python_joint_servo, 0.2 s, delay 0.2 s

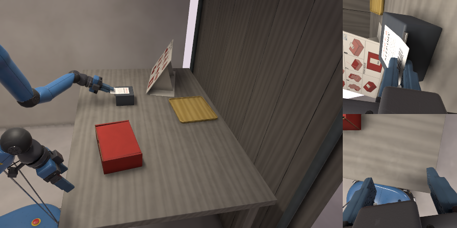R joints -6 -9 141 9 -107 -14, 408 -146 169, 40 19 -90, 43 -90 0, 80. L joints 62 14 78 60 -61 -162, 490 630 83, 90 10 -42, -42 -4 -91, 10. Torso joints 662. Base. Camera 643 -753 843, 14 82 -56, 99 -11 8
right.servo_j([-0.112, -0.156, 2.469, 0.152, -1.876, -0.251])
right.gripper.move(0.080)
left.servo_j([1.084, 0.249, 1.359, 1.040, -1.056, -2.829])
left.gripper.move(0.010)
torso.move(0.662)
base.move(0.000, 0.000, 0.000)

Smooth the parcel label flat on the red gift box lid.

left.servo_j([1.083, 0.246, 1.380, 1.027, -1.067, -2.806])
left.gripper.move(0.000)
